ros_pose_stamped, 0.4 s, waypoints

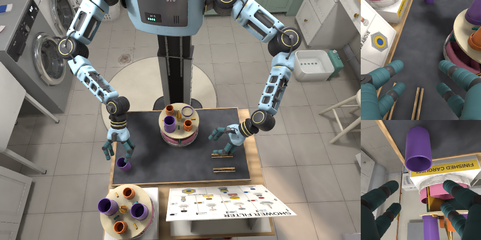R 630 -115 154, 67 2 -74, 0 100 2, 60, tips 19 -38 131, 19 38 131, -19 37 131, -19 -38 131. L 524 281 166, 25 -66 -70, -93 -36 0, 47, tips 19 32 131, 19 -32 131, -19 -31 131, -19 31 131. Base. Camera 886 197 1034, -47 -8 -88, -15 99 -1
right_pose: {position: {x: 0.6295, y: -0.1154, z: 0.1542}, orientation: {x: 0.005, y: 0.932, z: 0.010, w: 0.361}}
right_gripper: {position: 0.0596}
right_thumb: {thumb_x: 0.0186, thumb_y: -0.0379, thumb_z: 0.1310}
right_index: {index_x: 0.0186, index_y: 0.0379, index_z: 0.1311}
right_middle: {middle_x: -0.0186, middle_y: 0.0375, middle_z: 0.1309}
right_ring: {ring_x: -0.0186, ring_y: -0.0380, ring_z: 0.1311}
left_pose: {position: {x: 0.5245, y: 0.2813, z: 0.1661}, orientation: {x: 0.761, y: -0.522, z: 0.317, w: 0.218}}
left_gripper: {position: 0.0475}
left_thumb: {thumb_x: 0.0190, thumb_y: 0.0321, thumb_z: 0.1309}
left_index: {index_x: 0.0186, index_y: -0.0316, index_z: 0.1311}
left_middle: {middle_x: -0.0186, middle_y: -0.0312, middle_z: 0.1312}
left_ring: {ring_x: -0.0186, ring_y: 0.0311, ring_z: 0.1310}
base: {forward: 0.0000, left: 0.0000, turn_left: 0.000}

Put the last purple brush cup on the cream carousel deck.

right_pose: {position: {x: 0.6465, y: -0.1174, z: 0.0989}, orientation: {x: 0.002, y: 0.930, z: -0.001, w: 0.368}}
right_gripper: {position: 0.0597}
right_thumb: {thumb_x: 0.0186, thumb_y: -0.0378, thumb_z: 0.1306}
right_index: {index_x: 0.0186, index_y: 0.0381, index_z: 0.1307}
right_middle: {middle_x: -0.0186, middle_y: 0.0378, middle_z: 0.1309}
right_ring: {ring_x: -0.0186, ring_y: -0.0385, ring_z: 0.1310}
left_pose: {position: {x: 0.5244, y: 0.2798, z: 0.1663}, orientation: {x: 0.762, y: -0.522, z: 0.316, w: 0.217}}
left_gripper: {position: 0.0472}
left_thumb: {thumb_x: 0.0190, thumb_y: 0.0319, thumb_z: 0.1309}
left_index: {index_x: 0.0186, index_y: -0.0317, index_z: 0.1315}
left_middle: {middle_x: -0.0186, middle_y: -0.0310, middle_z: 0.1312}
left_ring: {ring_x: -0.0186, ring_y: 0.0309, ring_z: 0.1311}
base: {forward: -0.0001, left: 0.0000, turn_left: 0.000}
